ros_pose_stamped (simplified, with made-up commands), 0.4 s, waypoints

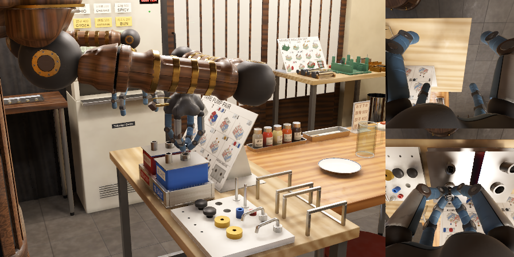R 521 91 166, 0 0 -100, 71 71 0, 18, tips 0 -19 179, 19 -1 178, 0 19 179, -19 0 179. L 498 570 194, 1 -1 -100, -70 71 -1, 176, tips 0 98 179, 97 0 179, 0 -98 179, -98 0 179. Base. Camera -26 -1191 639, 39 87 -29, 91 -42 -2
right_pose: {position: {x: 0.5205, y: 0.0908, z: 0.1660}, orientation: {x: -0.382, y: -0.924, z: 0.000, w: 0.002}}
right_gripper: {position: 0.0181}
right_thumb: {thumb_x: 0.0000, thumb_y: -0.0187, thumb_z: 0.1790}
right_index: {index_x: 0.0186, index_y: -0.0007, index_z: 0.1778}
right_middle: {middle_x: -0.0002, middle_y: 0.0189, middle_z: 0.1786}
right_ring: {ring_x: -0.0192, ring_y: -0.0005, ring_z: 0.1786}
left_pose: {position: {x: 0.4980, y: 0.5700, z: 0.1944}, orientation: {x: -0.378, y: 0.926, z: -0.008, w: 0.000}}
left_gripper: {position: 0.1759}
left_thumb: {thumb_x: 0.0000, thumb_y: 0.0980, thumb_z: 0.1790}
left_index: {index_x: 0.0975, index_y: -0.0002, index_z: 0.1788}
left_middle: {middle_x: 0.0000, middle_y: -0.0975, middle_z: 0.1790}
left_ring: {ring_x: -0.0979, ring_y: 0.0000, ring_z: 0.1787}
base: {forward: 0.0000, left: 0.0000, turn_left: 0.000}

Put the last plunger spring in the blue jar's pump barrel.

right_pose: {position: {x: 0.5209, y: 0.0920, z: 0.1557}, orientation: {x: -0.382, y: -0.924, z: 0.000, w: 0.002}}
right_gripper: {position: 0.0028}
right_thumb: {thumb_x: 0.0000, thumb_y: -0.0133, thumb_z: 0.1764}
right_index: {index_x: 0.0112, index_y: -0.0013, index_z: 0.1737}
right_middle: {middle_x: 0.0008, middle_y: 0.0119, middle_z: 0.1753}
right_ring: {ring_x: -0.0132, ring_y: -0.0013, ring_z: 0.1755}
left_pose: {position: {x: 0.4980, y: 0.5700, z: 0.1942}, orientation: {x: -0.378, y: 0.926, z: -0.008, w: 0.000}}
left_gripper: {position: 0.1761}
left_thumb: {thumb_x: 0.0000, thumb_y: 0.0983, thumb_z: 0.1792}
left_index: {index_x: 0.0975, index_y: -0.0001, index_z: 0.1788}
left_middle: {middle_x: 0.0008, middle_y: -0.0984, middle_z: 0.1794}
left_ring: {ring_x: -0.0981, ring_y: 0.0007, ring_z: 0.1786}
